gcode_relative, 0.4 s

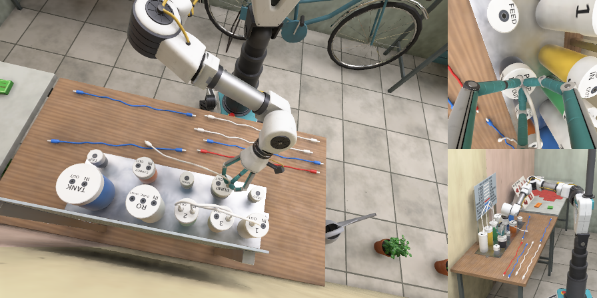R 627 -210 131, 18 -30 -94, 49 -80 35, 7, tips 0 -10 198, 8 4 199, -9 6 199. Base. Camera 809 -358 909, -36 17 -92, 13 98 13

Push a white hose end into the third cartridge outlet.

G91 G1 X-0.2 Y0.2 Z1.1 A0.0 B0.0 C0.0 S28.9
M100 (thumb) 0.0 -5.3 1.0
M100 (index) 6.1 4.2 1.9
M100 (middle) -6.7 2.8 1.0
